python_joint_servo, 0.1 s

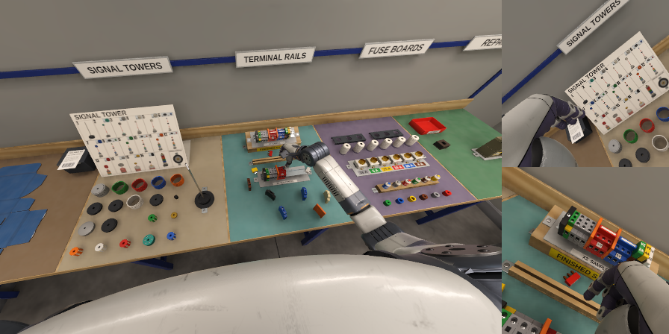R joints 13 30 -19 98 27 -58 25, 576 -230 82, 9 20 -98, 100 1 9, 39, tips 15 10 124, 15 84 126, 6 44 74, -10 41 66, -22 39 59. L joints -44 83 90 109 92 -99 12, 375 507 522, 0 0 -100, -100 0 0, 96, tips 15 12 123, 21 -106 124, 4 -106 125, -13 -107 122, -28 -104 102. Torso joints 822. Base. Head -9 54. Camera 118 -10 704, 58 -9 -81, -15 -99 0
right.servo_j([0.234, 0.523, -0.333, 1.716, 0.475, -1.004, 0.432])
right.gripper.move(0.039)
right.move_thumb(0.015, 0.010, 0.124)
right.move_index(0.015, 0.084, 0.126)
right.move_middle(0.006, 0.044, 0.074)
right.move_ring(-0.010, 0.041, 0.066)
right.move_little(-0.022, 0.039, 0.059)
left.servo_j([-0.763, 1.448, 1.574, 1.894, 1.605, -1.732, 0.202])
left.gripper.move(0.096)
left.move_thumb(0.015, 0.012, 0.123)
left.move_index(0.021, -0.106, 0.124)
left.move_middle(0.004, -0.106, 0.125)
left.move_ring(-0.013, -0.107, 0.122)
left.move_little(-0.028, -0.104, 0.102)
torso.move(0.822)
base.move(0.000, 0.000, 0.000)
head.move(-0.149, 0.950)

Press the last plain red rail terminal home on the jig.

right.servo_j([0.226, 0.509, -0.343, 1.667, 0.466, -0.956, 0.418])
right.move_thumb(0.015, 0.009, 0.124)
right.move_middle(0.006, 0.043, 0.074)
right.move_ring(-0.010, 0.041, 0.065)
right.move_little(-0.021, 0.039, 0.059)
left.servo_j([-0.764, 1.447, 1.573, 1.895, 1.604, -1.731, 0.202])
torso.move(0.821)
head.move(-0.146, 0.950)
